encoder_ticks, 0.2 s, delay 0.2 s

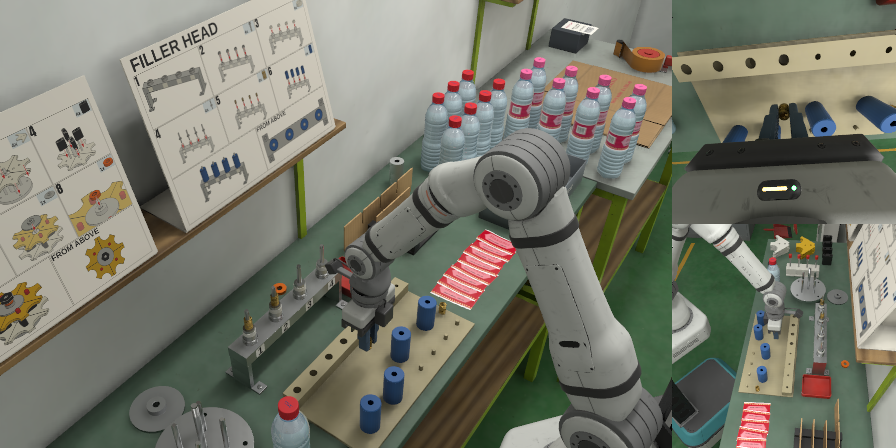R joints 58 26 119 0 35 -5, 301 -382 83, 0 0 -100, -79 -61 0, 14. Torso joints 523. Base. Camera 589 449 1084, -21 -75 -63, -96 27 -1
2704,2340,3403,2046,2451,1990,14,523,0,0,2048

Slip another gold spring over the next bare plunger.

2701,2345,3210,2046,2639,1991,0,523,0,0,2048
